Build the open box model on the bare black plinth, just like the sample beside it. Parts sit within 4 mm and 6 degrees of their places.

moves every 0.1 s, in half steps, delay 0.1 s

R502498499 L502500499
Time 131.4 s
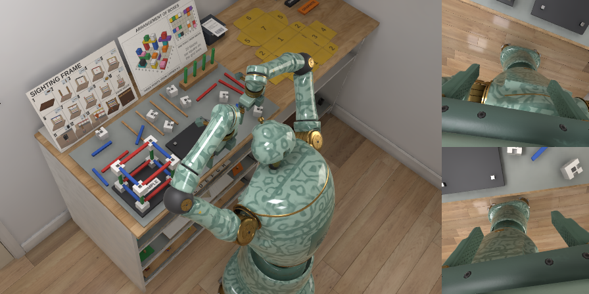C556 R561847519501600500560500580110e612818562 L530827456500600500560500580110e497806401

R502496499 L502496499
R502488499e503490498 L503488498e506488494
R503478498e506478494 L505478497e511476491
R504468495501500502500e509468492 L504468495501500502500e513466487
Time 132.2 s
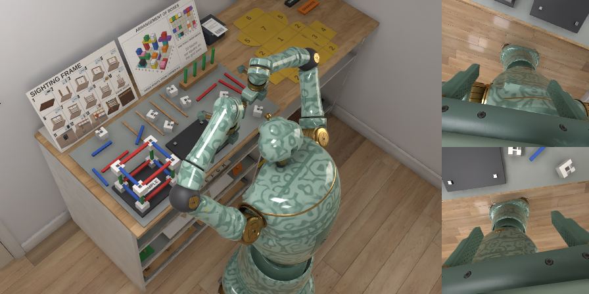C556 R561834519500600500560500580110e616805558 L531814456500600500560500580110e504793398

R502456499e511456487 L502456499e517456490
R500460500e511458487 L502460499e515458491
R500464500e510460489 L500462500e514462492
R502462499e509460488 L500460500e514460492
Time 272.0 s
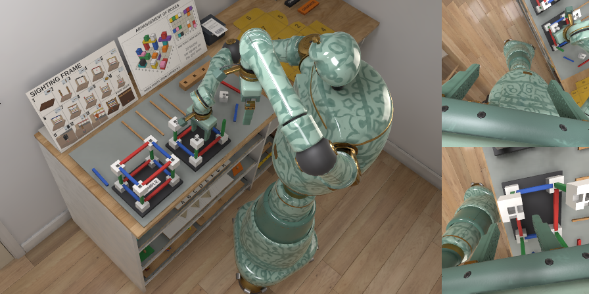C556 R517850498500600503421499561057e543802564 L539738439500600500496500600110e577711384

R562514584509480495500e542504573
R561522585509480495500e551512572
R556524585507478496500e557508571
R552526590507478496500e563506570
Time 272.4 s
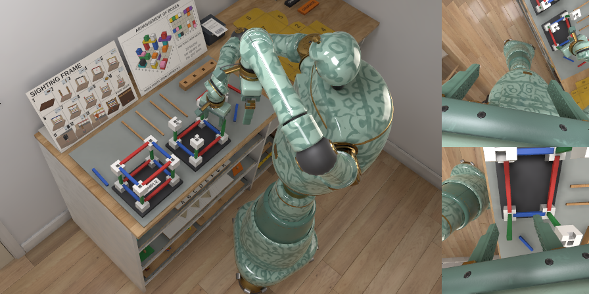C556 R530854517502600508412498548057e554803580 L539738439500600500496500600110e577711384

R545526594509480495500
R536524595510480497500
R529524599508480498500
R521524601507480496500
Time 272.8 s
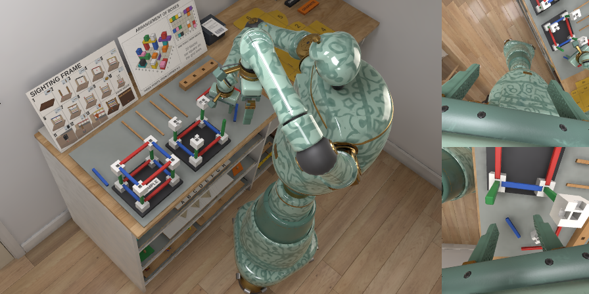C556 R538859538503599514406498533057e569802595 L539738439500600500496500600110e577711384

R516526600507480496500
R510526599508480498500
R507534596508480498500
R506544592508480498500
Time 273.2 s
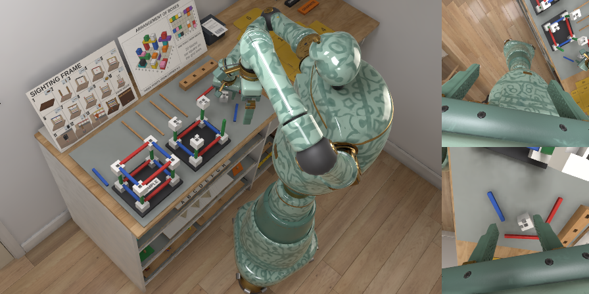C556 R540866560503598519402499518057e583796604 L539737439500600500496500600110e577711384

R506558583508480498500
R504570568508480498500
R503572552506484499500
R502564531504490500500
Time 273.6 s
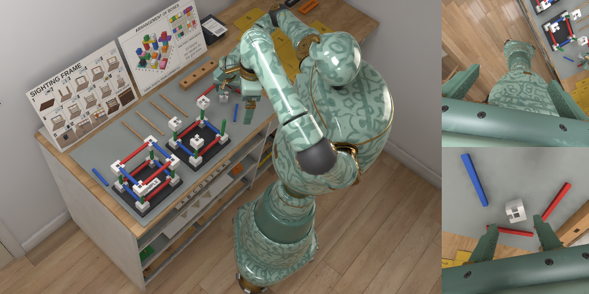C556 R541881576502597525400501504057e589796606 L539737439500600500496500600110e577711384

R501542513503494501500
R501518502
R501504497500500500500
R501498497
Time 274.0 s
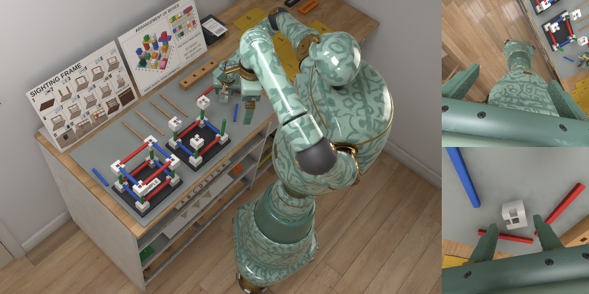C556 R541887578501597526400501501057e588799605 L539737439500600500496500600110e577711384

hold
R501508502
R500524504
R501534509
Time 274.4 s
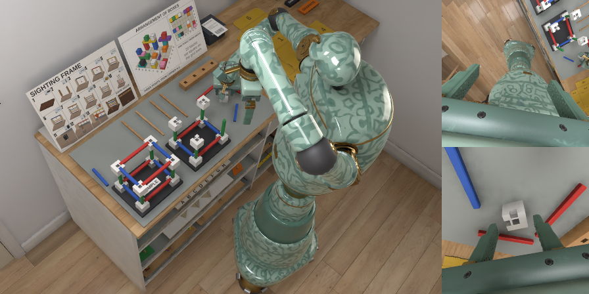C556 R541889578501597526400501501057e588800604 L539737439500600500496500600110e577711384

R502536511
R502530508
R500518504
R501508502
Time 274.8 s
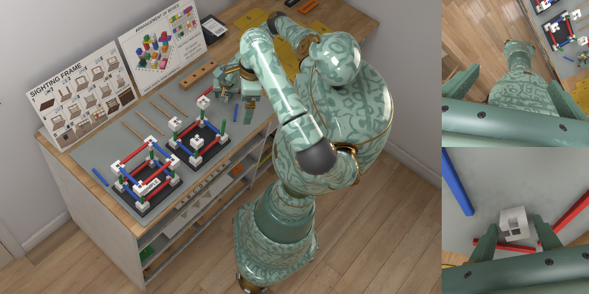C556 R541896580501597526400501501057e588803603 L539737439500600500496500600110e577711384

hold
R500500500
R500500500500500500460
R500500500500500500460
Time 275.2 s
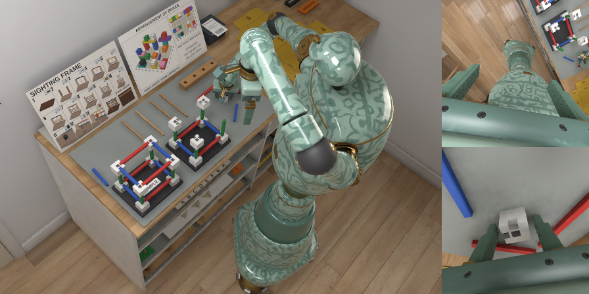C556 R541896580501597526400501501053e588803603 L539737439500600500496500600110e577711384

R500500500500500500460
R500498500500500500490
R501496497500502500490
R501484495500508500490
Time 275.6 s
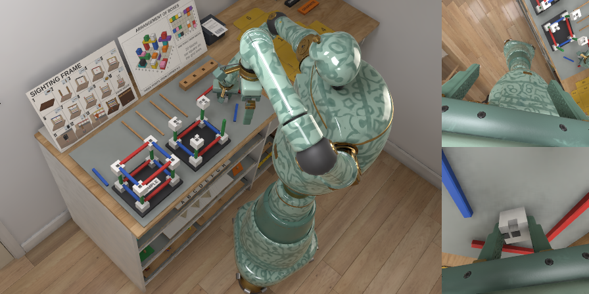C556 R541896580501597526400501502038e588803603 L539737439500600500496500600110e577711384

R501470490500516500500
R501462483500526500500
R501464478500534500500
R502466476500536500500
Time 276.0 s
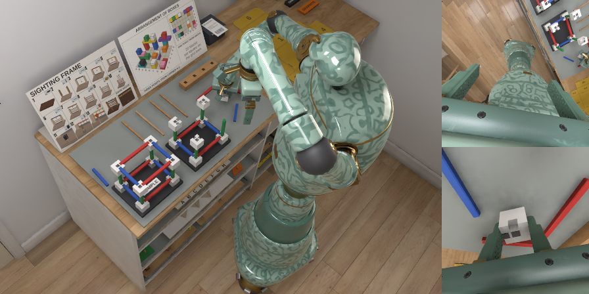C556 R542888576506597525402500521038e587801603 L539737439500600500496500600110e577711384

R500470472500536500500
R500472469500536500500
R502472468499536498500
R501472467499536498500
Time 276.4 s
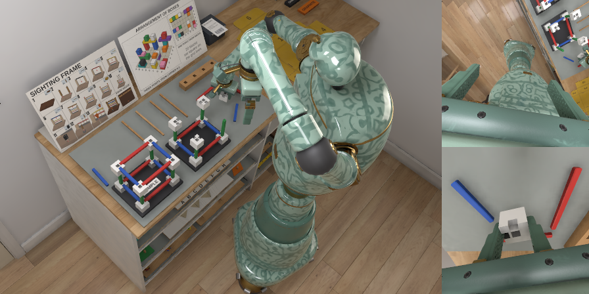C556 R542882570513597523412501547038e584801602 L539737439500600500496500600110e577711384

R499474468500536500500
R501476467500538500500
R500476465500536500500
R500476465500536500500
